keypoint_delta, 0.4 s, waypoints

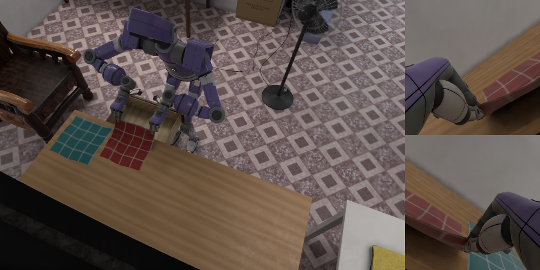R -472 1308 889, -19 86 -47, -33 -50 -80, 0, tips 15 42 126, 16 53 126, 6 45 63, -10 43 56. L -263 1308 803, -19 87 -46, 35 50 79, 0, tips 17 -38 125, 18 -52 126, 6 -45 63, -10 -44 55. Base. Camera 2184, 1 86 52, 100 -1 0

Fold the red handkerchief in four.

R488463468520518550515523539t501517494i503484494m500499501r500500500 L486464469520516544519524541t499483494i501514494m500500500r500501500 B500500500
